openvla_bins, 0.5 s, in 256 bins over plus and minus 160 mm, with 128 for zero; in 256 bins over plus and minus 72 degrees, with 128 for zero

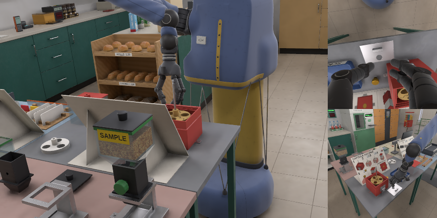R 24 -36 1593, 0 100 10, 78 6 -62, 40, tips 0 -32 176, 15 31 178, -15 30 178. Base. Camera 654, -9 -93 -36

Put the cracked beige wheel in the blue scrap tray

138 96 48 111 106 130 63 128 129 128 128 127 128 128 128 128 128 128 128
